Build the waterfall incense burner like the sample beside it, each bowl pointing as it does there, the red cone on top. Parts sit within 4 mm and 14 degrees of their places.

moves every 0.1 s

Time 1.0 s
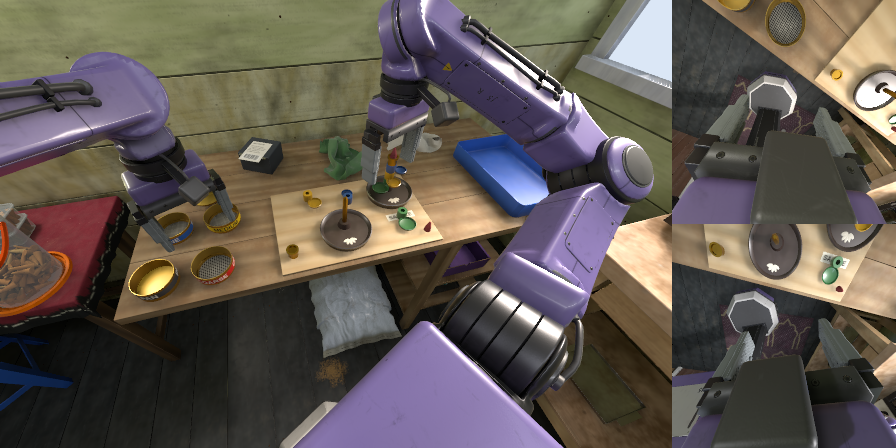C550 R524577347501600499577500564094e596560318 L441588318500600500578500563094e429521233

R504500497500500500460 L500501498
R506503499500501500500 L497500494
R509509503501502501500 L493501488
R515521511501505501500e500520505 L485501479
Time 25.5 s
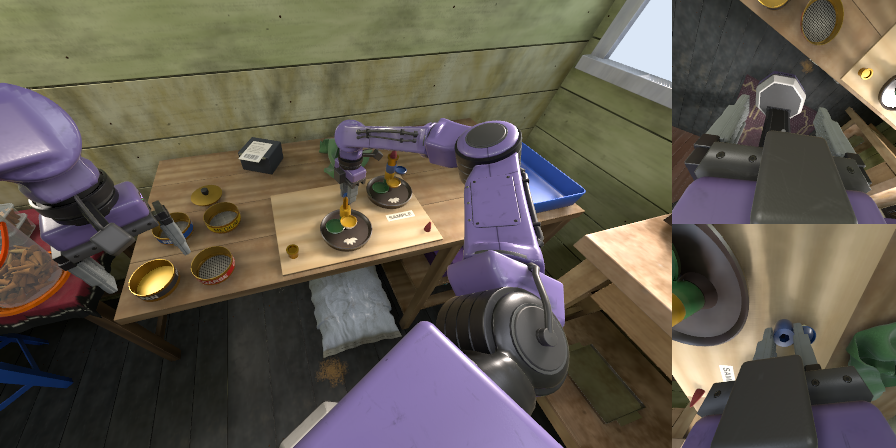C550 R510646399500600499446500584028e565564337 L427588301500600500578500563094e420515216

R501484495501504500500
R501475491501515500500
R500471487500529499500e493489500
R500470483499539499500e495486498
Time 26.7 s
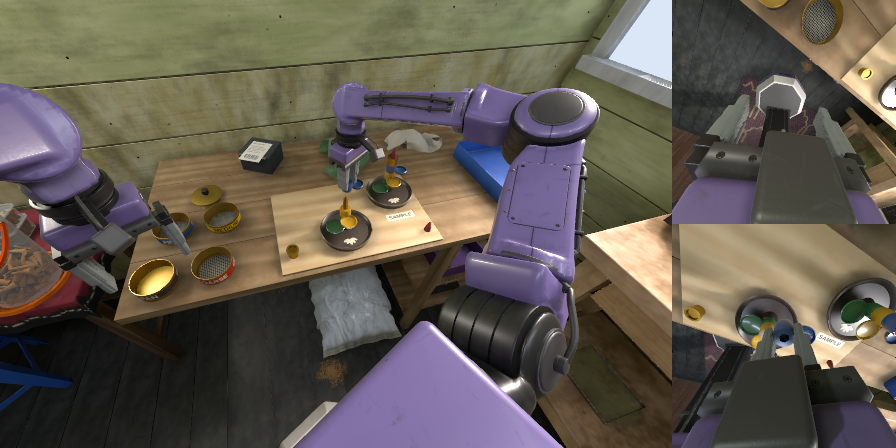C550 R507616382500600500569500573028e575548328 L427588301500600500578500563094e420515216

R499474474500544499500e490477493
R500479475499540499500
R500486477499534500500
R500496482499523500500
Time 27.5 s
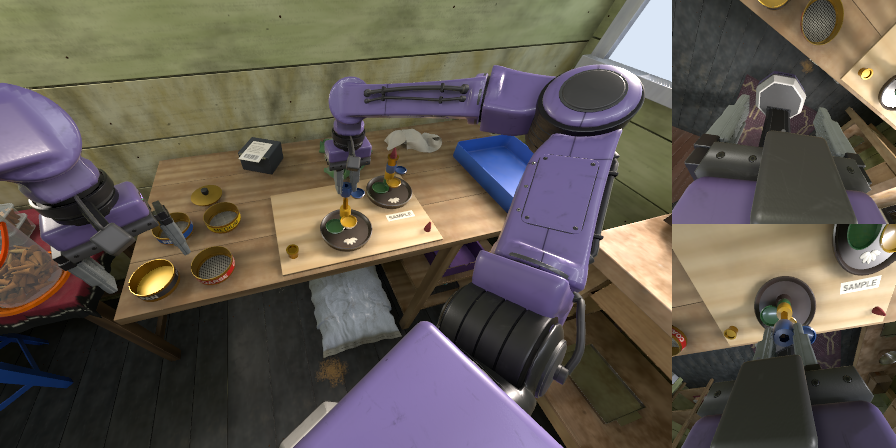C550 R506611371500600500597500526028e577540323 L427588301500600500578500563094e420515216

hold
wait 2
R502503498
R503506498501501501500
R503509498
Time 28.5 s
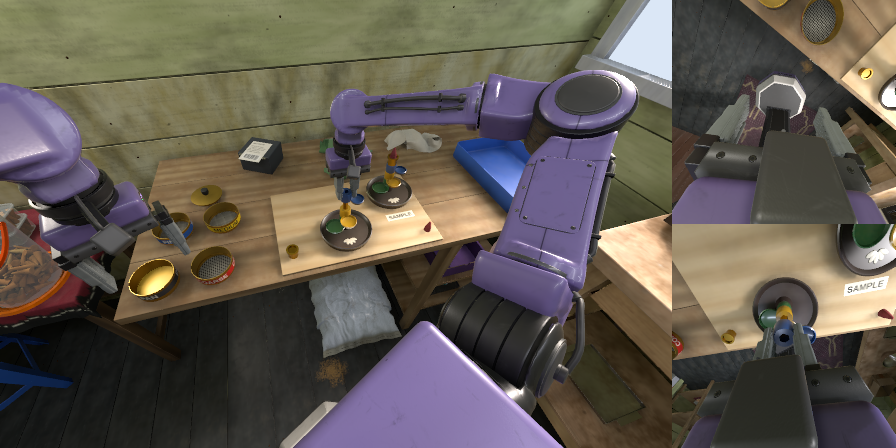C550 R506617371499600501597500525028e578542323 L427588301500600500578500563094e420515216

R502524498
R502521498
R503513499
hold
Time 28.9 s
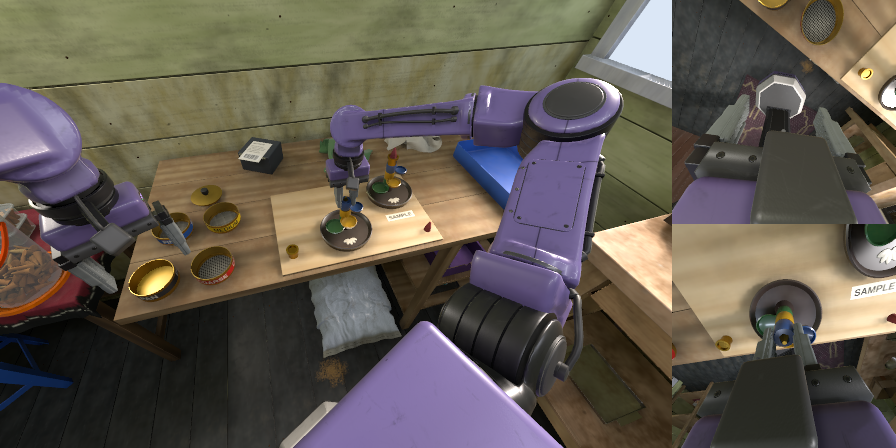C550 R506624371499600500597500525028e577544325 L427588301500600500578500563094e420515216

R502501498
R502500498500500500500
hold
hold
R502500498500500500528
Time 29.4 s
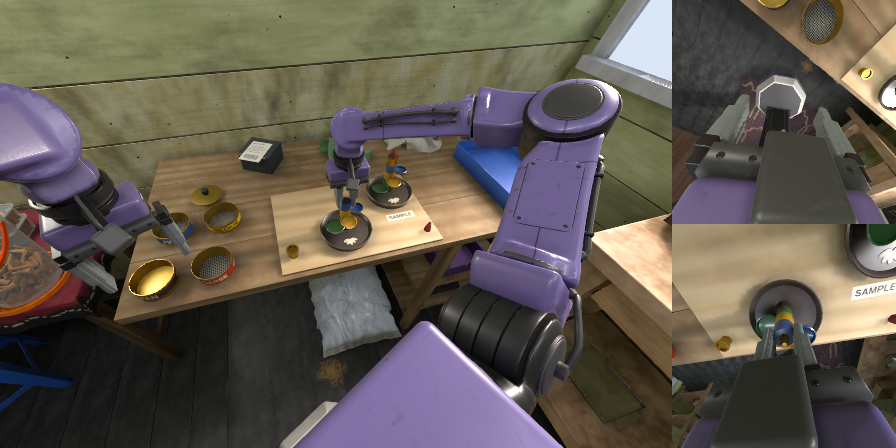C550 R506624371499600500597501525028e578545325 L427588301500600500578500563094e420515216

hold
hold
hold
R503499499
R502492498
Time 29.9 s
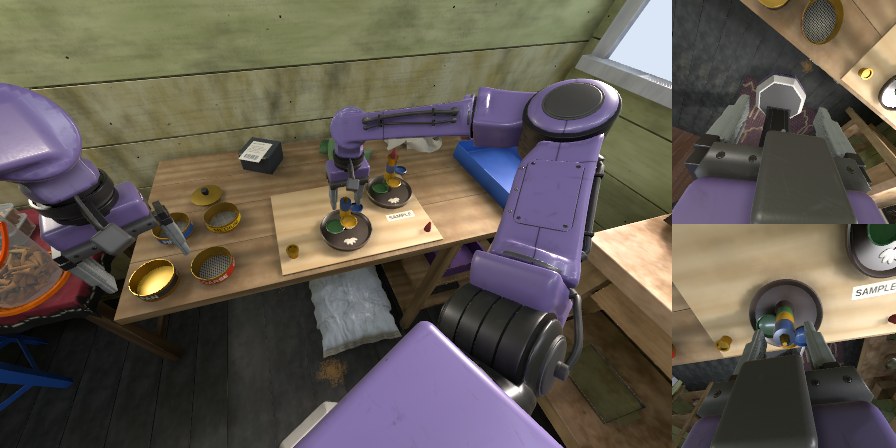C550 R506624371499600500597501525056e577545325 L427588301500600500578500563094e420515216

R500483497500500499500
R489473490
R476469481e471480502
R462481471e462480505
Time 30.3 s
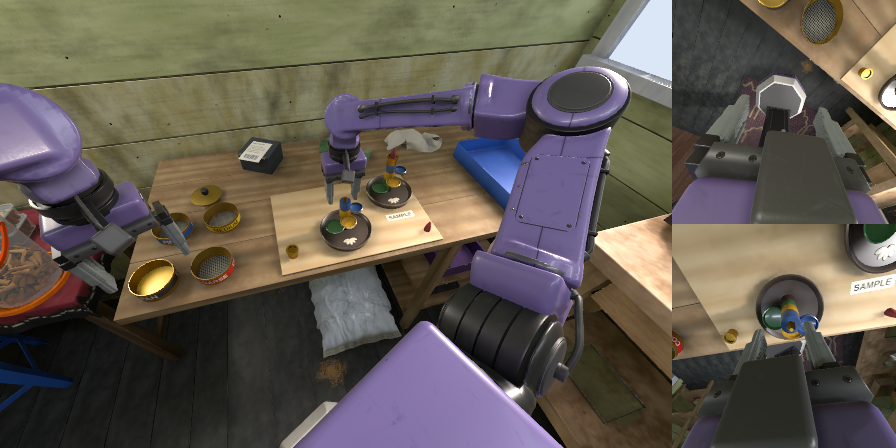C550 R502616369500600500597500525056e575540324 L427588301500600500578500563094e420515216

R453499465e453484508
R450518463e445489511
R451528464e443495512
R455535467e443502513
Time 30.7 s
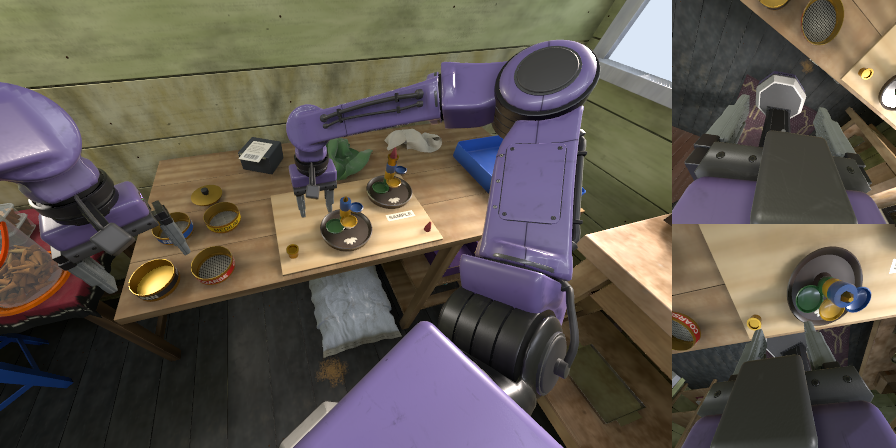C550 R485619357501600500597499525056e561534326 L427588301500600500578500563094e420515216

R460538471
R469539477
R478537484
R488530490
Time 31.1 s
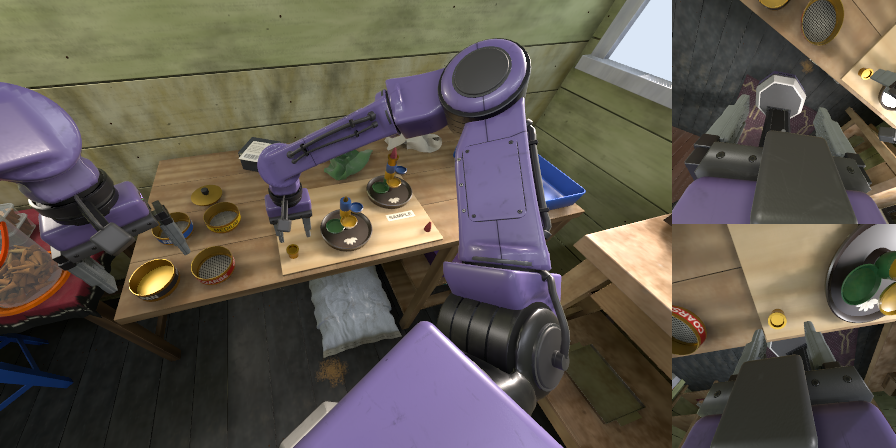C550 R473632348501600500597499525056e546535328 L427588301500600500578500563094e420515216

R495523495
R499515497
R501509499
Re493511506
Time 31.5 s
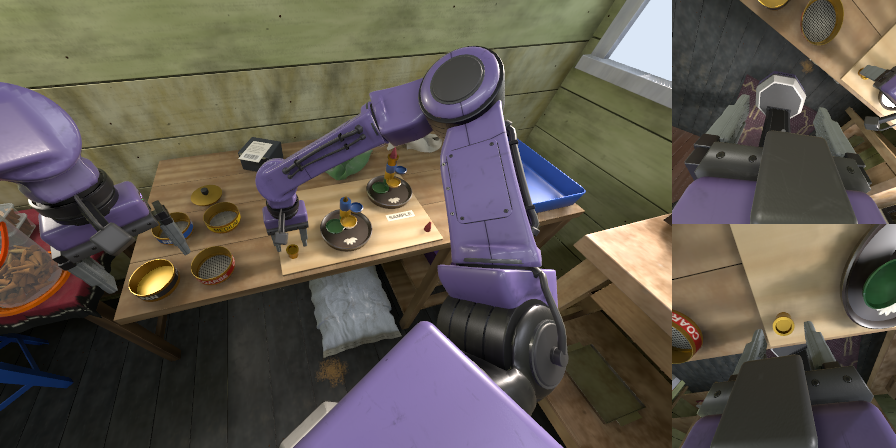C550 R471639347500600500597500525056e542537329 L427588301500600500578500563094e420515216

hold
hold
hold
hold
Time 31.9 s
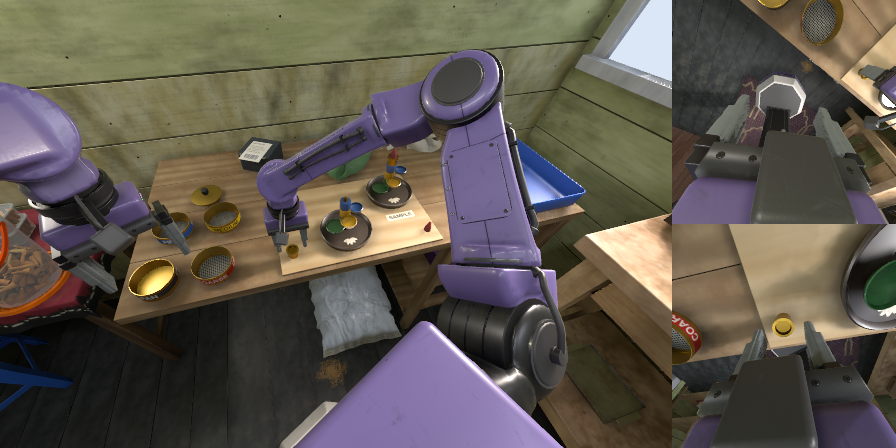C550 R471639347500600500597500525056e543538330 L427588301500600500578500563094e420515216

R501507498
R500513498
R500519498
R500519499
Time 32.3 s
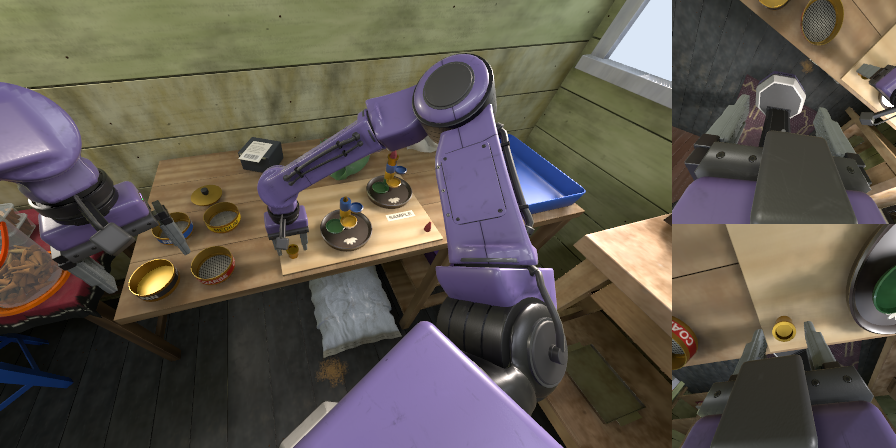C550 R471643347500600500597500525056e541539330 L427588301500600500578500563094e420515216

R501514499
R501509499
hold
hold
